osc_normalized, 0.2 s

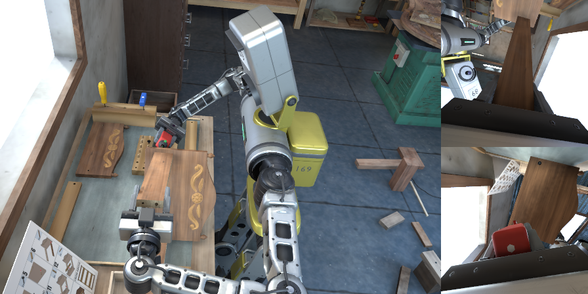R 362 -202 191, 21 97 13, -86 25 -45, 42. L 351 268 455, -1 -100 4, 100 -1 0, 60. Base. Camera 282 883 1166, -9 -74 -67, -99 2 11

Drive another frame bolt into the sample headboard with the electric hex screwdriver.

[0.004, 0.002, 0.002, 0.000, 0.000, 0.000, 0.42, 0.000, 0.000, 0.000, 0.000, 0.000, 0.000, 0.09, 0.000, 0.000, 0.000]
